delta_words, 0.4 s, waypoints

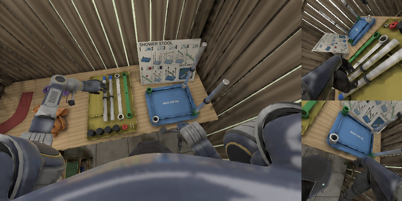R 154 639 91, 3 92 -40, 16 39 91, 96, tips 15 -12 123, 21 106 124, 4 106 125, -13 107 122, -28 104 102. L -331 669 387, 7 97 24, -97 12 -21, 27, tips 15 -26 125, 21 -68 125, 4 -68 125, -13 -69 121, -27 -71 109. Base. Head -6 64. Camera 1566, 0 90 44, 100 0 0

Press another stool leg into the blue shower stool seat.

R right 0 tipaway 0 L left 6 down 21 away 8 tipaway 2 tipleft 1 open 1t500501499i500500500m500500500l500500500 E501499
